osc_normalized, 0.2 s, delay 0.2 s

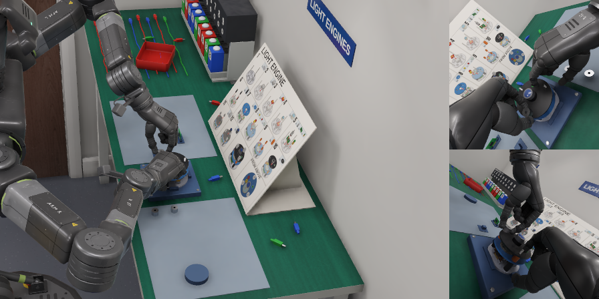R 466 -73 61, 36 41 -84, 56 63 54, 29, tips 15 16 125, 15 77 126, 6 44 74, -10 40 66, -21 39 59. L 461 8 84, 0 0 -100, -90 44 0, 6, tips 15 -31 125, 15 -61 126, 6 -43 74, -10 -40 66, -21 -39 59. Base. Camera 163 -1469 1246, 24 76 -60, 97 -25 8

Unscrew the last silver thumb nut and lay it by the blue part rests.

[0.001, 0.003, 0.000, 0.000, 0.000, 0.000, 0.46, 0.000, 0.000, 0.000, 0.000, 0.000, 0.000, 0.000, 0.000, 0.000, 0.000, 0.000, 0.000, 0.000, 0.000, 0.000, 0.000, 0.003, -0.003, 0.007, 0.013, 0.465, 1.00, 0.006, -0.033, -0.014, 0.007, 0.036, -0.010, 0.002, 0.001, -0.016, 0.000, 0.000, -0.013, 0.006, 0.000, -0.013, 0.000, 0.000, 0.000]
